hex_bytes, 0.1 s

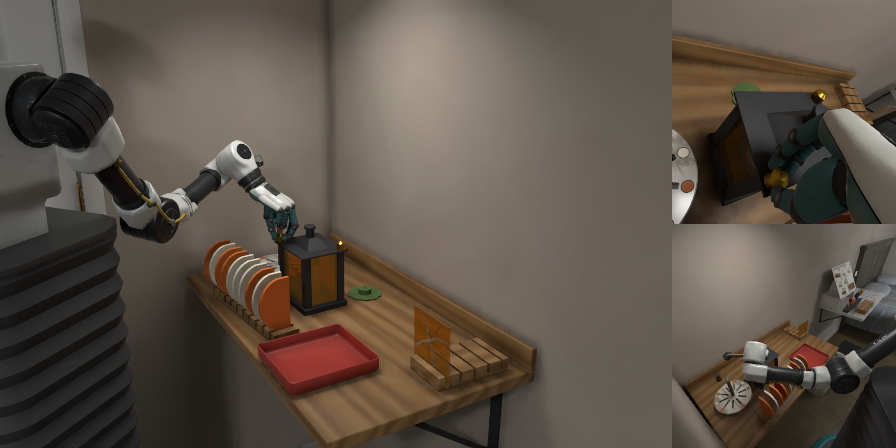R -146 497 1492, 0 100 0, 97 0 -25, 11, tips 10 33 124, 24 59 126, 6 60 124, -10 42 57, -21 41 52. Base. Camera 666, 0 30 95, 100 1 0

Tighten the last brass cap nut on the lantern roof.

7FC8008018077FC84EFFF8007E680D80480F7FE805811803800800800800800800800800800
